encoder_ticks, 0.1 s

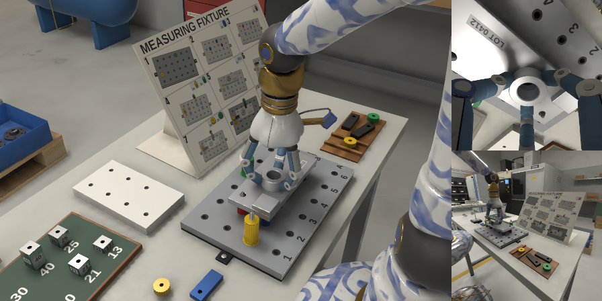R joints 75 2 54 130 -2 49 -118, 350 -114 80, 0 0 -100, -16 99 0, 37, tips 0 -25 145, 24 13 146, -23 14 145. Torso joints 471. Base. Camera 85 442 593, 45 -67 -60, -83 -55 -1
2899,2071,2666,3527,2020,2602,701,37,0,-25,145,24,13,146,-23,14,145,471,0,0,2048

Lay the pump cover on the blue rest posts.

2898,2073,2666,3529,2018,2598,705,37,0,-26,145,25,13,146,-24,14,145,471,0,0,2048
